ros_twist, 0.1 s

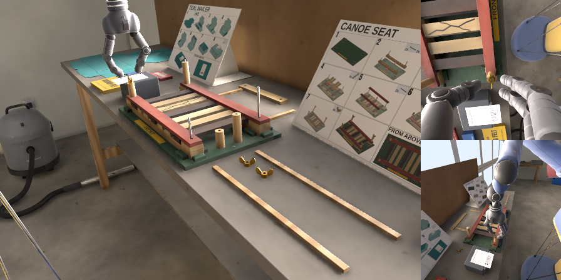R 583 170 966, 0 0 -100, -99 17 0, 36, tips 0 -30 176, 15 29 178, -15 28 178. Base. Camera 256 -957 1244, 42 80 -43, 86 -50 -8

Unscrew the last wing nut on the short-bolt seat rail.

twist: {linear: {x: -0.010, y: -0.002, z: -0.055}, angular: {x: 0.03, y: 0.00, z: -0.39}}
gripper: {position: 0.027}
thumb: {thumb_x: 0.000, thumb_y: 0.000, thumb_z: 0.000}
index: {index_x: 0.000, index_y: 0.000, index_z: 0.000}
middle: {middle_x: 0.000, middle_y: 0.000, middle_z: 0.000}
cmd_vel: {linear: {x: 0.000, y: 0.000}, angular: {z: 0.00}}
